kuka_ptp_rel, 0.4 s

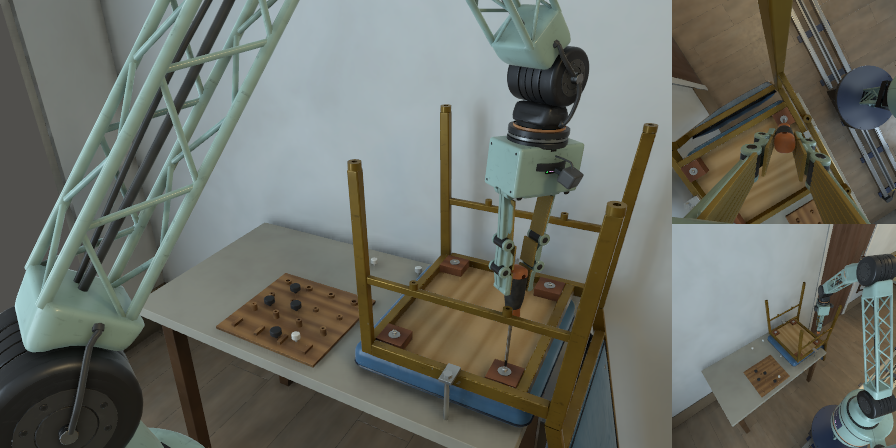R joints 71 32 108 0 45 104, 258 -655 292, -3 7 -100, -9 99 8, 32. Torso joints 46. Base. Camera -447 -189 803, 87 -20 -44, -25 -97 -6

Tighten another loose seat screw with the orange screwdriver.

PTP_REL {A1 -0.21, A2 0.18, A3 -0.45, A4 -0.68, A5 1.50, A6 -34.38}
GRIP(0.0)
